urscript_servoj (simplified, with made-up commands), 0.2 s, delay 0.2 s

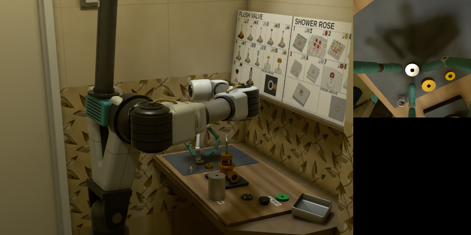R joints 95 -11 -96 62 -88 84 -38, 497 252 20, 0 0 -100, 36 -93 0, 42, tips 0 -28 168, 23 14 167, -24 14 167. Torso joints 268. Camera -503 -1278 727, 49 83 -27, 86 -51 -2
servoj([1.6667, -0.1914, -1.6806, 1.0908, -1.5363, 1.4697, -0.6592])
rq_move(194)
set_thumb([0.000, -0.028, 0.168])
set_index([0.023, 0.014, 0.167])
set_middle([-0.024, 0.014, 0.167])
set_torso([0.268])

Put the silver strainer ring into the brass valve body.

servoj([1.6599, -0.1875, -1.6850, 1.0971, -1.5415, 1.4619, -0.6561])
